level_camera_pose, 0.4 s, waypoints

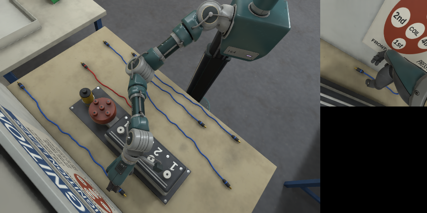R -51 795 47, 1 99 -12, -66 -9 -75, 54, tips 15 12 124, 24 81 126, 6 81 125, -10 40 66, -21 39 60. Base. Camera 930, 11 90 42, 99 -12 0
R487699262501599488434491425054t500500500i500500500m500500500r500500500l500500500 B500500500

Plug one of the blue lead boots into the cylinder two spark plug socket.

R486722260503599490434495425054l501500499
